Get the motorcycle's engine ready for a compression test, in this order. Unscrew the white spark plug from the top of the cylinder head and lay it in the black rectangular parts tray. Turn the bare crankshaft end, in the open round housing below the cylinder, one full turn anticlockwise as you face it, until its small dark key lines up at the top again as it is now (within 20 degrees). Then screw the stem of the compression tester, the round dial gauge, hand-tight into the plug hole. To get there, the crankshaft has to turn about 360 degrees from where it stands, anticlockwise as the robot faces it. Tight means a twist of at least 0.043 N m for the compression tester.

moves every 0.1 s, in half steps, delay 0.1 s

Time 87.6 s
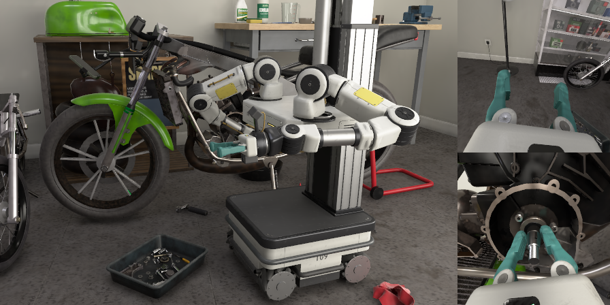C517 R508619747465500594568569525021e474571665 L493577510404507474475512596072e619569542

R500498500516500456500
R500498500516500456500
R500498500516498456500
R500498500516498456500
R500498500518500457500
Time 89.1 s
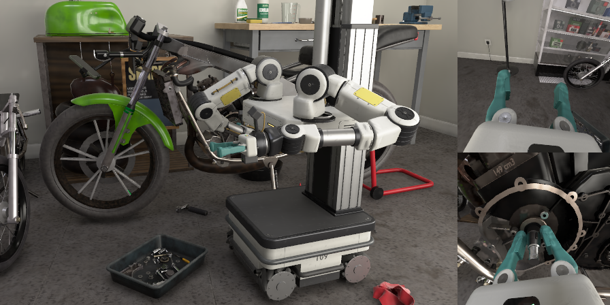C517 R508619747465500594585459532021e477577654 L493577510404507474475512596072e619569542

R502498499513500465500e504504495
R502498499510500472515
R502498499506500484500
hold
hold
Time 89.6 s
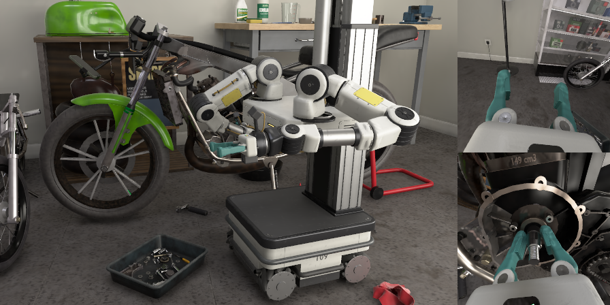C517 R508619747465500594573437527021e478578652 L493577510404507474475512596072e619569542

hold
hold
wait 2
R509500480
R516500456
R522502438498500501500
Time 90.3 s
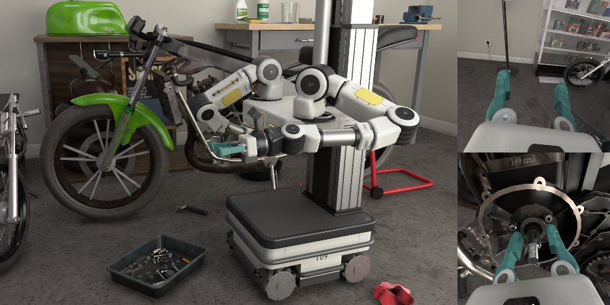C517 R509618746465500594573437527036e478578651 L493577510404507474475512596072e619569542

R517504439492498503500
R499514451478498510500
R476524463460500516500
R460532471449500524500e476440492
R455534475444500524500
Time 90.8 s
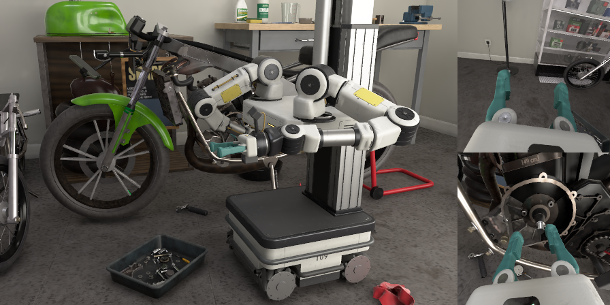C517 R510621733464510593576446535036e477572645 L493577510404507474475512596072e619569542

R453534476443500526500
R452534474440500525500
R451534472439504523500
R453534471438508519500e481432529
R456532474441514512500e479416540
